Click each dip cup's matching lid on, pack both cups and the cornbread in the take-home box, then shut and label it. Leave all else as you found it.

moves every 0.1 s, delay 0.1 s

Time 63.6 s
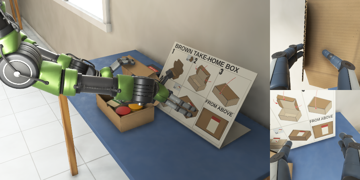C530 R538636476575557533540500408126t500427645i512572646m488572646e423576426 L494632532594487533511599507056t500533645i512461647m488460647e365580526

L489485498498500504500i500507499m500508499
L481470501496499508500i500508499m500509499
L472459505494499511500i500508499m500509499
L461463517492500513500i500507499
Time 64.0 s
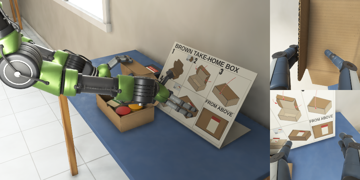C530 R539636476575557533540500408126t500427645i512572646m488572646e423576426 L490626533594495534504600504051t500535645i512466647m488467647e357580528

L454473530491501514500m500501499
L452487543492501515500i500499500m500498500
L456495551495502516500i500497500m500497500
L469501552500503518500
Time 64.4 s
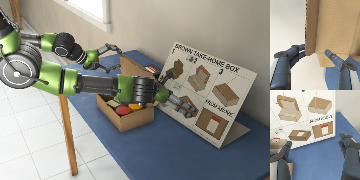C530 R538636476575557533540500408126t500427645i512572646m488572646e423576426 L476620544593513533488599495050t500535645i512468646m488468646e341578527

L482504551505504520500
L496505549509505521500
L507505548511505520500
L525504542509504516500
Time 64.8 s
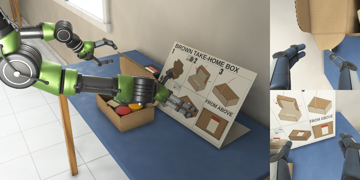C530 R539636476575557533540500408126t500427645i512572646m488572646e423576426 L472622559590531530467594503052t500535645i512466646m488467646e344578522

L539503535507503512500
L543501524
L537500516
L524499508
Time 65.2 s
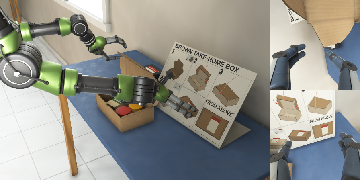C530 R539636476575557533540500408126t500427645i512572646m488572646e423576426 L484623569588538529458590509052t500535645i512466646m488467646e360580525

hold
hold
hold
hold
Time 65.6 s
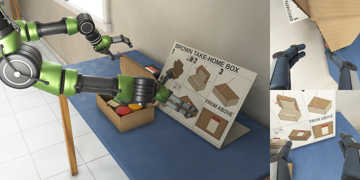C530 R539636476575557533540500408126t500427645i512572646m488572646e423576426 L487623569588538530458590510052t500535645i512466646m488467646e363580526

hold
R492500503 L500500493498500504500t500502500i500498500m500497500
R484500504 L499501486495500509500
R473501502 L494503480492499514500
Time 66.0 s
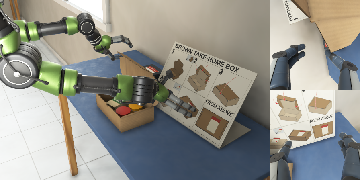C530 R537636477575557533540500408126t500427645i512572646m488572646e422577426 L487623568586541529455589508054t500536645i512465646m488465646e364580526

R467502498 L489506476490498519500
R462502499 L487509472489497522500
R459504504 L492510467489496523500
R459505512t500492497 L501511463488496524500
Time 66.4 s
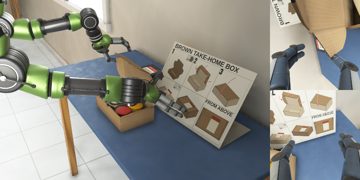C530 R527636476575557533540501408121t500434648i512572646m488572646e412579424 L483626561575561526437578498057t500538645i512465646m488464646e369580528

R463506517t500490496 L507512463490495523500
R468504518t500492497 L507509466
R472504517t500494497 L504506469497497507500
R479502511 L500503478
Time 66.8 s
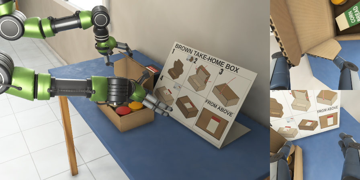C530 R517638481575558533540501408126t500426645i512572646m488572646e403580423 L485629550560576523423564490056t500538645i512465646m488464646e379579528

Lt500499500
Rt500496499 L498500494
hold
Lt500498500
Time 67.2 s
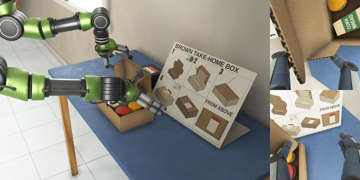C530 R514639482575557533540500408126t500427645i512572646m488572646e401580422 L485630547560576524424564489057t500538645i512465646m488464646e378579528

L500499499
hold
hold
R493503498500500498500 L490502495503500494500
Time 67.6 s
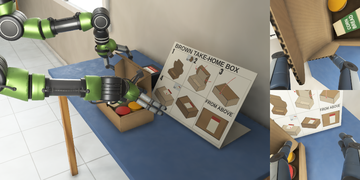C530 R514639482575557533540501408126t500427646i512572646m488572646e401580422 L485630547560576524424564489056t500537645i512465646m488464646e378579528

R488508495501500496500 L481506490507500488500
R484512493500499498500 L473510486510500483500
R482515491499499501500 L470513484512500481500t500499501
R484515491497499505500 L471517484512500480500
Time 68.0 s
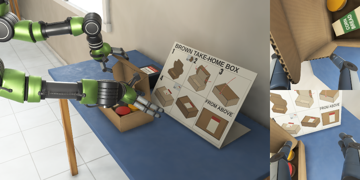C530 R510641481576556533540500408126t500427646i512572646m488572646e398580421 L479632544570565530433574495055t500536646i512464646m488464646e365580526

R486517492496500508500 L474520485512501480500
R488519494496500510500 L476523486511501481500t500501500
R490520495496500510500 L477525486510501482500i500502501
R492521495496500508500 L479525487509501484500i500503501
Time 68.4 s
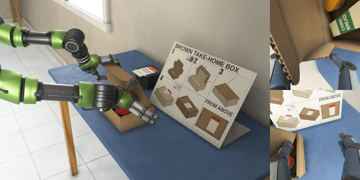C530 R506647478571563531540500408126t500426645i512572646m488572646e397580421 L472638540581545537449586505057t500536646i512461646m488464646e352580528

R494519495 L480525489509501487500
R499513493 L481521493511503494500i500505500
R506504491t500498499 L481515496513505502500t500500499
R517494493498502502500 L481509499513507510500i500506499
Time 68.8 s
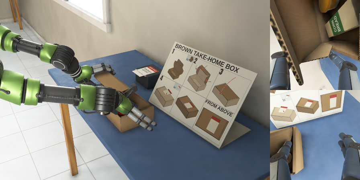C530 R506652476568567530540500409126t500425645i512572646m488572646e399580422 L467644537586534539458589516058t500537646i512461647m488464646e348579530

R527487498496504504500t500499499 L483503501511508516500t500500499
R531483508491507507500 L485498501507508520500i500507499
R531482517487510509500t500502501 L488495501504507522500
R526483525485512511500 L492496501502505517500
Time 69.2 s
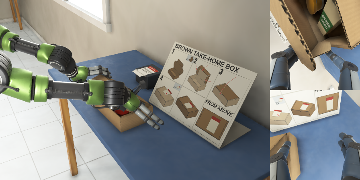C530 R514648477565573521535495407126t500425644i512572646m488572646e406580424 L462645537582545536444578528057t500537645i512462647m488464646e346579531

R519485530484513512500t500502501 L495498500i500507499
R507489537483514512500 L497499500
R495494544483514512500
R484498551483514512500
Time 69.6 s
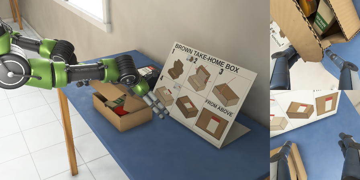C530 R518645487557582499524482405126t500427645i512572646m488572646e416578431 L461644537578552534438573530057t500537645i512463647m488464646e347579530

R477501555484514512500 Li500507499
R473503557484514513500
R471504557484514513500 Li500507500
R471505556484513513500
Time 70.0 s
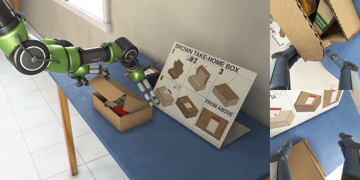C530 R511647504544587476513468406126t500427645i512572646m488572646e425573446 L461644537578552534438573530056t500537645i512464646m488464646e347579530

R472505553484512512500
R476503545487510510500
R481501534490508507500
R487500520494505505500 Li500506499
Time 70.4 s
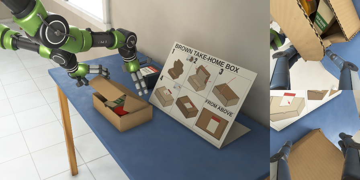C530 R503648518530586458507454411126t500427645i512572646m488572646e435560465 L461644537578552534438573530056t500537645i512464647m488464646e347579530

hold
hold
hold
hold
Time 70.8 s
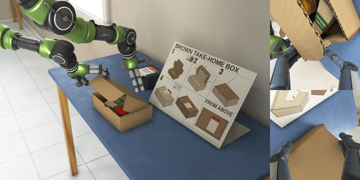C530 R502648521527585455506452412126t500427645i512572646m488572646e437556470 L461644537578552534438573530056t500537645i512465647m488464646e347579530

hold
R497501501500498500500t500498500i500502500m500502500 L499494499499499499500t500496500i500503499m500504500
R494503501500495499500 L499489499497498498500t500495501i500501500
R491506502500492499500 L498484498495496497500m500505500
R489507501501492500500 L495482494494495496500t500495500i500499500m500505500
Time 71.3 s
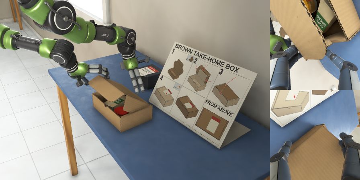C530 R501649521528585456508452413126t500425645i512574646m488574646e436557469 L461643537578552534439574528051t500534645i512465647m488467646e346579530

R489507500502493500500 L487484485493493495500m500505500
R491506499 L478486474491492494500t500497499i500503499m500501500
R493504498502498500500 L470489463489491492500t500490498i500510499m500506499
L466491455487490491500t500484495i500516497m500511497
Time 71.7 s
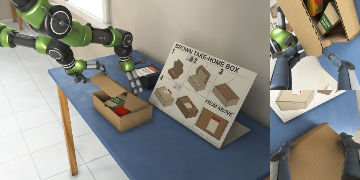C530 R498651522531586459514453413126t500425645i512574646m488575646e434559468 L457638533578551536441579517044t500529645i512465646m488471646e342578534

R497501498m500498501 L474496452486488490500t500482495i500516497m500514497
R498501498501501500500 L487500452484487490500t500507502i500499501m500497501
Rm500496502 L502504454484487490500t500514504
L513506457484487490500t500515504
